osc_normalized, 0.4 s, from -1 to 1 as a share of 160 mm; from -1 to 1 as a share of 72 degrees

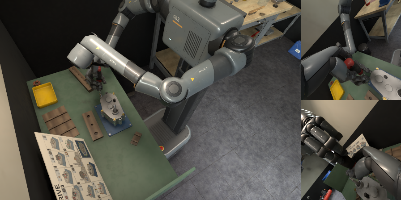R 463 -175 1084, -18 98 0, 98 18 0, 7, tips 17 34 124, 24 58 124, 6 57 124, -14 58 121. L 470 -201 1141, -1 0 -100, 58 82 0, 23, tips 17 -29 123, 26 -72 125, 6 -65 122, -13 -41 61. Base. Camera 698 392 1807, -42 -39 -82, -77 62 10

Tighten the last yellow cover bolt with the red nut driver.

[0.000, 0.000, 0.000, 0.000, 0.000, 0.000, 0.92, 0.001, -0.001, 0.001, 0.000, 0.000, 0.000, 0.000, 0.000, 0.000, 0.000, 0.000, 0.000, 0.004, -0.005, -0.001, 0.005, -0.002, 0.223, 0.14, -0.002, 0.046, 0.007, 0.002, -0.018, 0.000, 0.000, -0.045, 0.008, 0.000, 0.003, 0.019, 0.000, 0.000, 0.000]
